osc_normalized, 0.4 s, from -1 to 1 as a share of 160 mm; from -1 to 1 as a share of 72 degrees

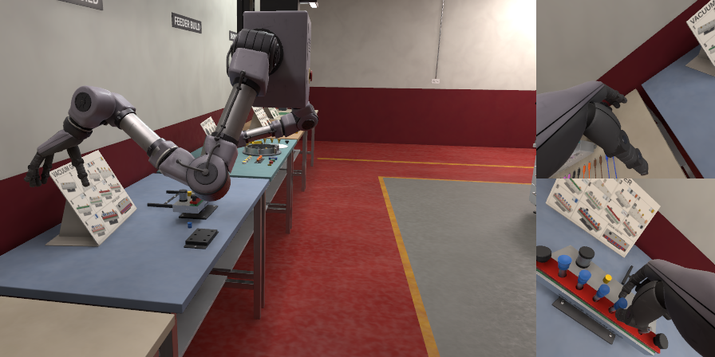R 352 -440 143, 0 0 -100, 100 1 0, 7, tips 15 31 124, 22 61 125, 5 45 62, -12 43 55, -28 40 51. L 498 375 336, 0 0 -100, -100 0 0, 96, tips 15 12 123, 26 -105 124, 5 -106 125, -16 -106 122, -40 -102 103. Base. Camera -138 1378 615, 12 -96 -24, -99 -12 1

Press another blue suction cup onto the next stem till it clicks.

[-0.009, 0.087, 0.090, -0.021, -0.005, 0.036, 0.75, -0.002, -0.037, 0.002, 0.002, 0.036, 0.002, 0.000, -0.006, 0.013, 0.000, -0.007, 0.013, 0.000, -0.006, 0.013, 0.000, 0.000, 0.000, 0.000, 0.000, 0.000, -1.00, 0.000, 0.000, 0.000, 0.000, 0.000, 0.000, 0.000, 0.000, 0.000, 0.000, 0.000, 0.000, 0.000, 0.000, 0.000, 0.000, 0.000, 0.000]
